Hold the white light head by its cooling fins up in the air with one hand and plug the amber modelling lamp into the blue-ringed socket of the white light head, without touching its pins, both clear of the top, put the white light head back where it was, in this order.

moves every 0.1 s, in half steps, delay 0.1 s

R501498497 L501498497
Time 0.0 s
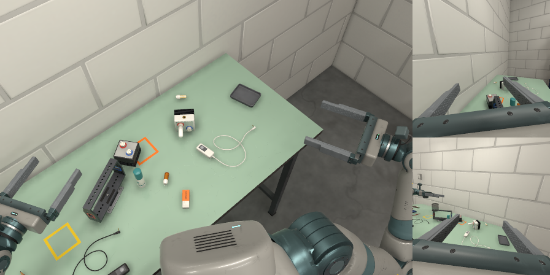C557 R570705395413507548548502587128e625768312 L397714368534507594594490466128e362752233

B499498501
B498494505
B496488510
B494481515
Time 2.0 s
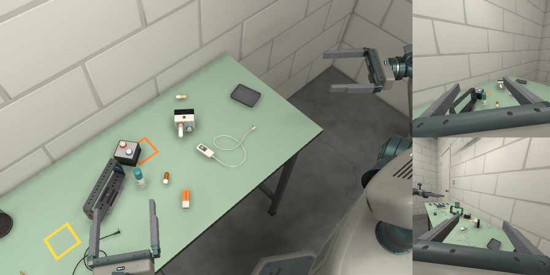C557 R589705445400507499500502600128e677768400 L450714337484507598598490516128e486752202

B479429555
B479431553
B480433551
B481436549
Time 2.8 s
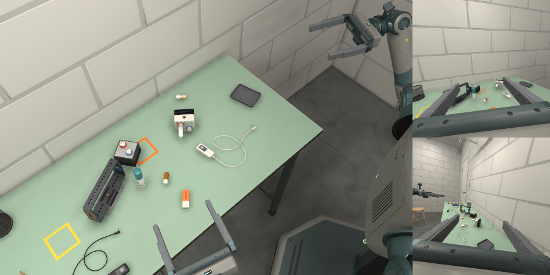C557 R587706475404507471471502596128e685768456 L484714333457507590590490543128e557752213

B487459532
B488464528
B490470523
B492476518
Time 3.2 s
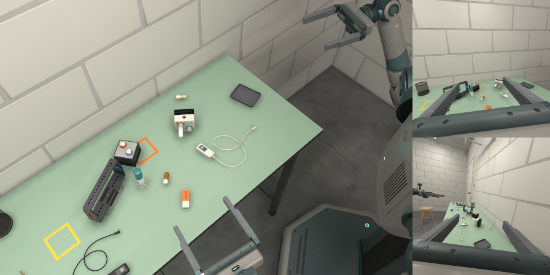C557 R585706484407507463463502593128e684768473 L495714333450507586586490551128e576752220

B494483513
B497489509
hold
hold
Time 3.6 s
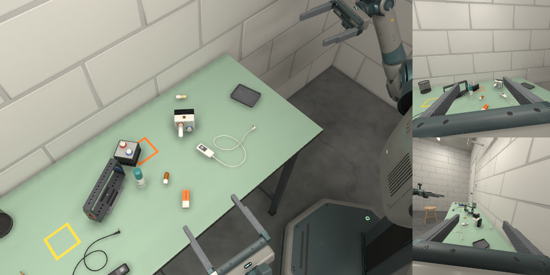C557 R584706487408507461461502592128e683768479 L498714334447507585584490553128e583752223

hold
hold
hold
hold
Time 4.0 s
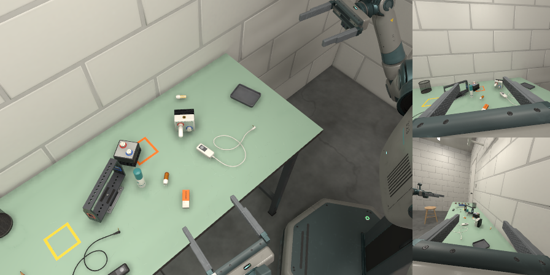C557 R584705487408507461461502592128e683768479 L498714333447507585584490553128e583752223

hold
hold
R492502494504498499497 L499502504497502499492
R478506490505494496500 L495506512494504500484
R456514480512486492495 L486514523487508498500
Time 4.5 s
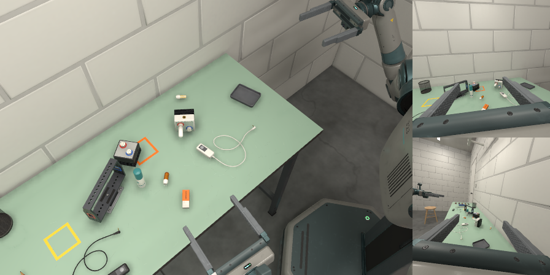C557 R583706486409508460460501592125e683768479 L497714334448508585585491553112e582752223

R432522471518480490495 L479522534479512498492
R411530463523474486500 L470530545472516496500
R394538456526470483497 L467536555467520496492
R384540453530466482500 L464540560465522494500
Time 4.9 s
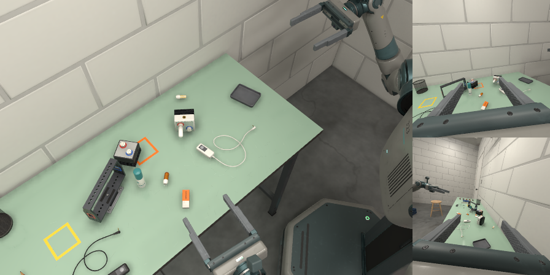C557 R572709482414516452451496587117e676762490 L494718339453518587588495548096e571748226

R382542451532464482500 L462542560463524495492
R380542452534464481500 L462542560461524496500
R382542453534466481495 L464540558463522497492
R392540457530468482500 L466536553465520496500
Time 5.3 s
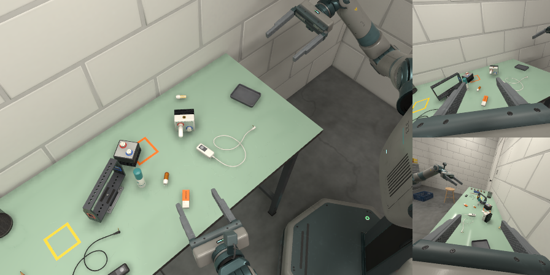C557 R551717474429536439432487572112e663747506 L487725350466538586593501536080e555743235

R402536462528472483500 L471534547468518498500
R414532466525474486497 L473530542472518496492
R422528472524478488500 L477528539473516496500
R427526475522480489500 L476526537476514497500
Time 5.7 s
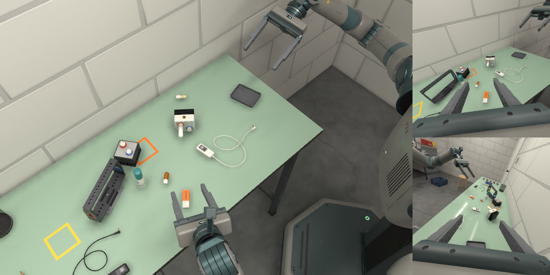C557 R537722468441549435421485560109e648731516 L483730357475551582596504527072e544738245

R427526475520480490497e372486501 L477524534476514497492
R420528473521478487500e338522474 L474526538474514498500
R409530466525474486500e314530456 L471528541470516497492
R397532461529470485500e301512448 L466532546468518498500
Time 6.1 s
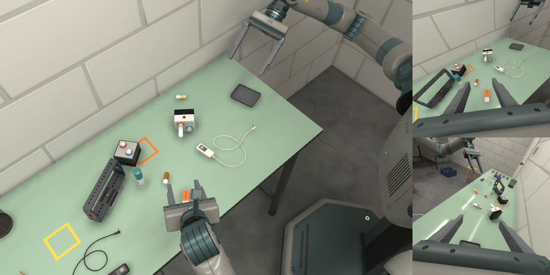C557 R526727465452559435414484549106e627731515 L479735363482562577598506518056e535734254

R388534458533466483495e299486442 L463536549465520496492
R386536457532466482500e303466434 L464538551463522497500
R384536457534466481497e311448428 L462538552463522497492
R384536459534466481500e325432423 L462536552461522498500
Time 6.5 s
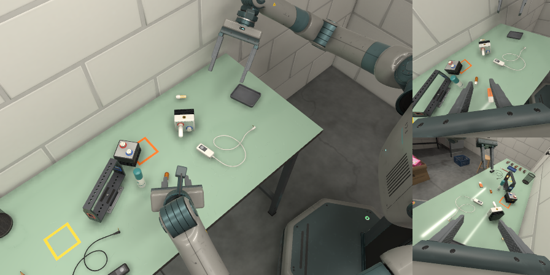C557 R508733459470572438406487530098e597728505 L473741371492575566600506506040e525726269

R382536460534464483500e337410422 L462536552461522498500
R385538463533466483500e346398417 L463538549463522497500
R389542466533468483500e357396405 L465542547465520496500
R403548472529472487500e374414399 L468548539470518497500
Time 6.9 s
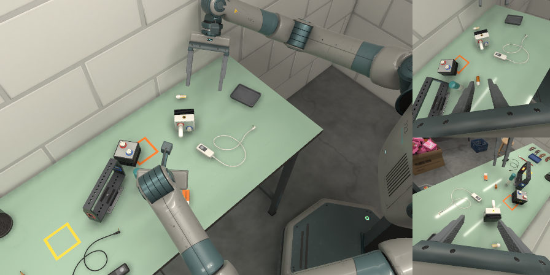C557 R490739453490584447401494509098e572714493 L466747379501587550600503493040e518717288

R422552479524478490500 L476550531477514499500
R446550483517484495500 L485548519483508499500
R468546491511490496500 L493542511490504501500
R486534494 L497530505
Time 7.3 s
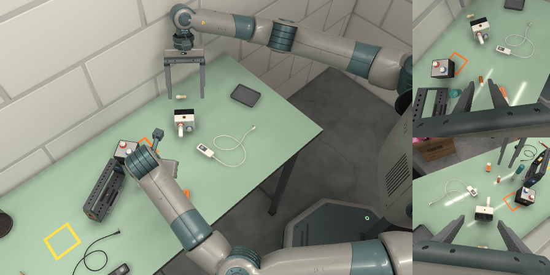C557 R478747449502590457400500496098e559707480 L462755384506592538599500485040e516714300

hold
hold
R501502497
hold
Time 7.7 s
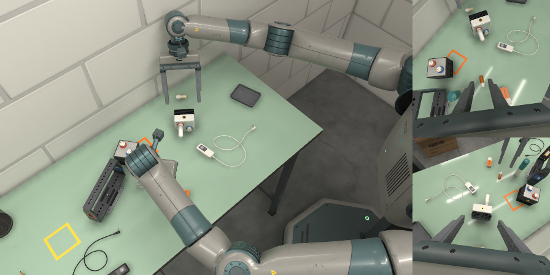C557 R476750449503591458400501495098e558707479 L462758385506593537599500485040e517715300

hold
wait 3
R505494496 L503496497
hold
hold
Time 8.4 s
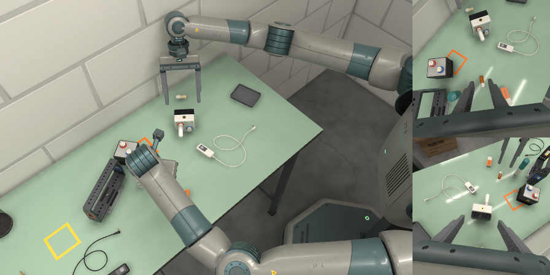C557 R476751449502591459400500495098e558707479 L462758385505593537599500485040e517715300

L504496499
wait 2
R503508495 L502504499
R502520493 L503514501500498500500
R501540491501502502500 L504530505500496500500
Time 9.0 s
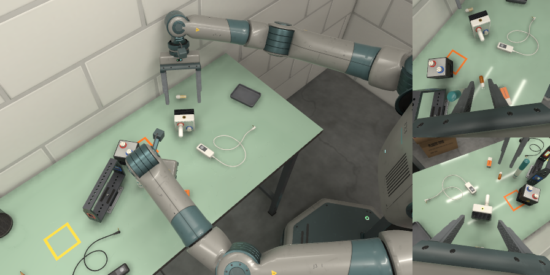C557 R477751449502591458400500495098e559708479 L462758385505593537599500485040e517715300

R503558489 L504544507500494500500
R502574487 L505554509500494500500
R503580484 L505558509500494500500
R503578482 L504550507
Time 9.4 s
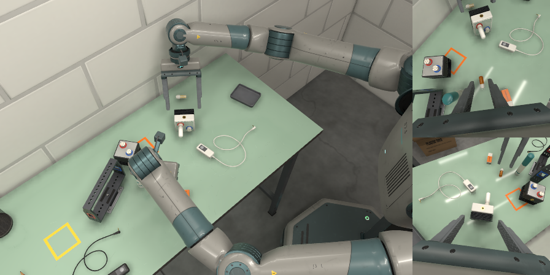C557 R476760447502591459400500495098e560714479 L462765386505593537599500488040e518719301

R503566482 L503540503500496500500
R503548484 L503528501
R503530489 L502518499
R502516493
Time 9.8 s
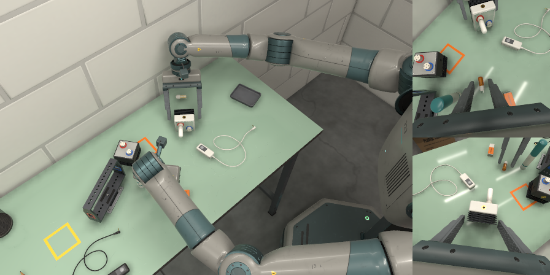C557 R477770445502591459400500495098e561718478 L462772387504593537599500490040e519722301

hold
R501502497500502500500
hold
R504498499
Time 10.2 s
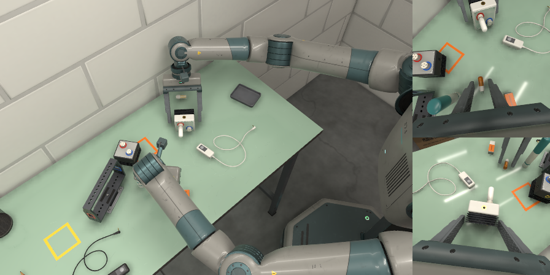C557 R476772444501591459400500496098e561719477 L462773387504593537599500490040e519722301

hold
hold
R504496499500500500460 L502498499500500500460
R501498497500500500460
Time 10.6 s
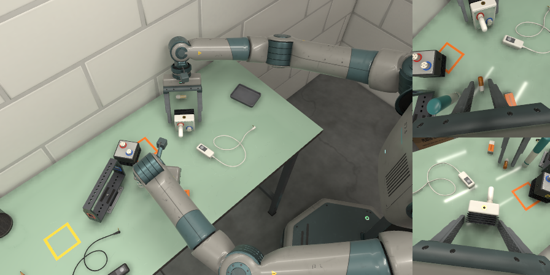C557 R477772445501591459400500496098e561719478 L462773387504593537599500490040e519722301

R501498497500500500460
R501498497500500500490
R501498497500500500490
R502498499500500500490
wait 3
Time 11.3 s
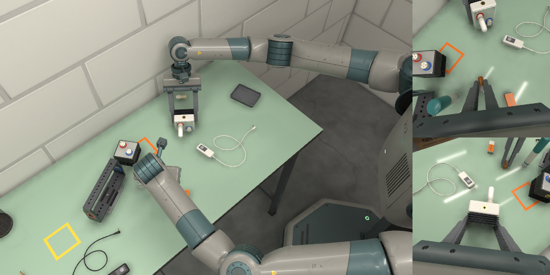C557 R476772445501591458400500496070e561719478 L462773387504593537599500490015e519722301

hold
R503490497 L504484499
R503480497 L504468499
R503462497 L501442497
R501442497 L503418497
R501426497 L504398499502496499500
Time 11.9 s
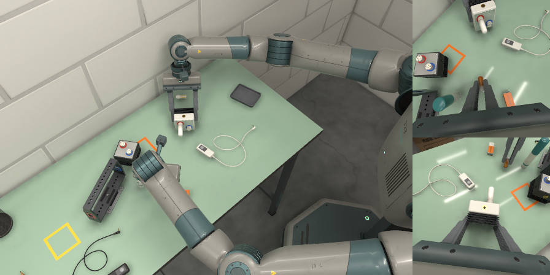C557 R476768445501591459400500496070e561717478 L462766387504593537599500490015e518719301

R503414497 L506392498505492496500
R505410494500502500500 L504400499509484495500
R506414492497504499500 L505414496512476492500e496484489
R507424483496508495500 L505432496518468490500e500502479
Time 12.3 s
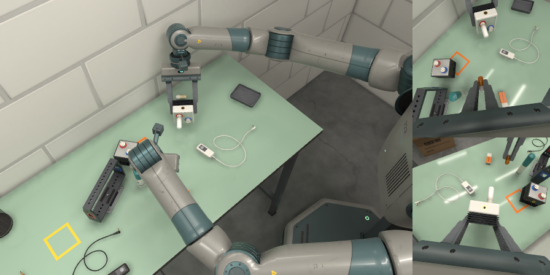C557 R477754444501591458400500498070e560711479 L463749387503591541600498499015e516713299

R511434475494514494500 L505448496519462488500
R514444466493518490500 L505458496521458487500
R517452461493522490500e496500495 L508460498523458486500
R518458457490524488500 L507462496523456486500
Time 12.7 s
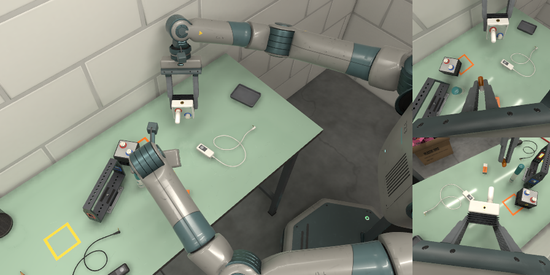C557 R478746440501590456400504506070e559708480 L463743386499587550598491517015e517715293

R519464454489526487500 L507462496523458486500
R519464454489528487500 L505462494523456486500
R519464454489528487500 L505460496523458486500
R521464454489528487500 L505462496523456486500
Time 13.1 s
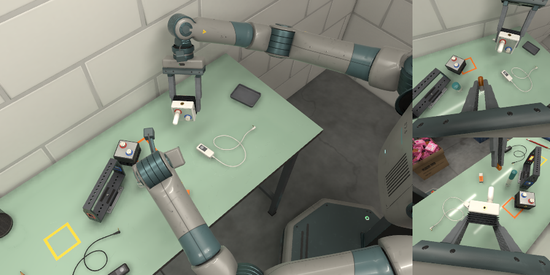C557 R481741433501587451403512520070e560710480 L464738386492580559590481538015e519720287

R521464454489526487500 L505460496523456486500
R520464456489526487500 L505462494523456486500
R520464456488526487500 L502460493523458486500
R520462456488526487500 L503462495523458486500
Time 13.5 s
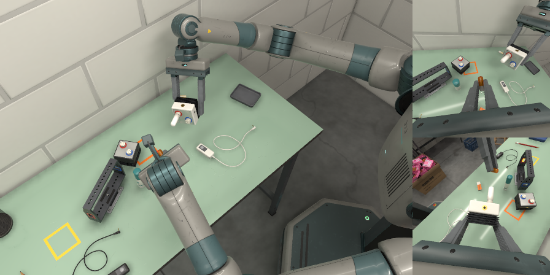C557 R483736426499585447408520533070e561711481 L464732385483574565578469555015e521723282

R519464454489526487500 L503462495523458486500
R519462454489526487500 L502462493523456486500
R517464455489528487500 L504462492523456486500
R517464455489528487500 L504460492523456486500
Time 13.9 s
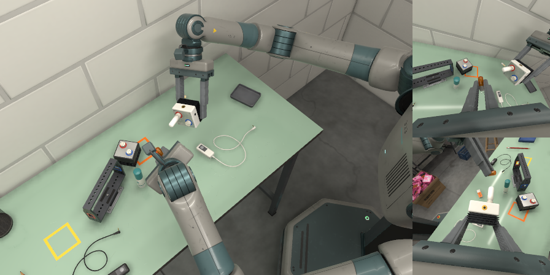C557 R486731419497582442415528544070e561712481 L464727385473567569560456567015e523727278

R518464457489528487500 L504460492523456486500e510526499
R520464456489526487500 L501462491521456487500
R520464456489526487500 L501462491521456487500
R517464455489526487500 L501462491522458489500
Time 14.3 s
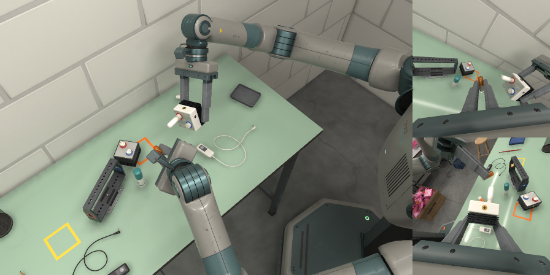C557 R488726413494579439425537555070e562713482 L464721383461561568540444573015e524730278

R517464455489526487500 L503462491524458488500
R517464455488526487500 L503462491524456488500
R517462455488528489500 L503462489523456486500
R520462456490528488500 L503464489523456486500
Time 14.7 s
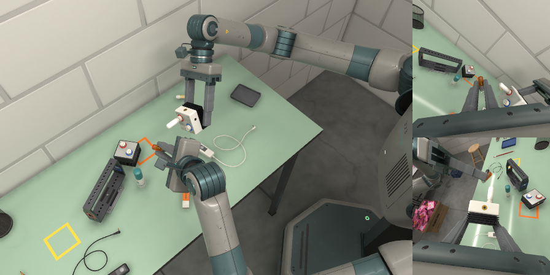C557 R491721406491576436436545562070e562714482 L464715382449556565519433572015e525733280

R518462457490528488500e498508492 L503464489521456487500
R518464457489526487500 L503464489521456487500
R516466457489524487500 L505462488521456487500
R515468462490522488500 L505466488521458487500
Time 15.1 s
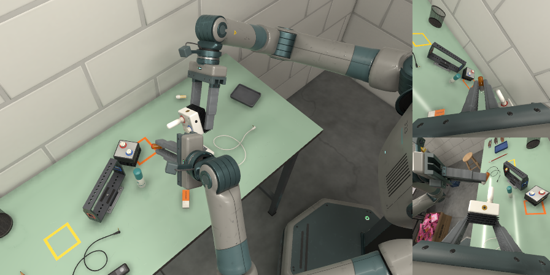C557 R493716399487573433449553568070e562714481 L464710380439553558497425566015e525734284

R513472469491520490500 L510468491519460488500
R512478477494514494500 L513472496518466490500
R508486485495510497500 L519476500514474491500
R506492492 L520486502509482495500
